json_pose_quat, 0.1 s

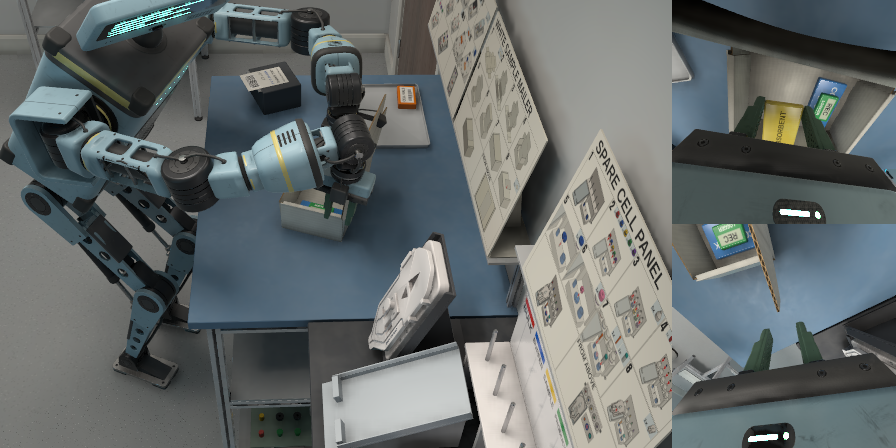R 642 -195 181, -10 0 -100, 100 0 -10, 34. L 572 44 106, 1 0 -100, 1 -100 0, 52. Base. Camera 958 -1286 1318, -20 67 -72, 95 31 3
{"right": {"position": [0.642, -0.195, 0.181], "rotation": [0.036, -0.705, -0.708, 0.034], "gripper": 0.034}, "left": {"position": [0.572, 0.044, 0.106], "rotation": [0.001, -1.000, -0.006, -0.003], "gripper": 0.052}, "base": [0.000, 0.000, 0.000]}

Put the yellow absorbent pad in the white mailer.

{"left": {"position": [0.571, 0.045, 0.075], "rotation": [0.001, -1.000, -0.006, -0.002], "gripper": 0.042}}
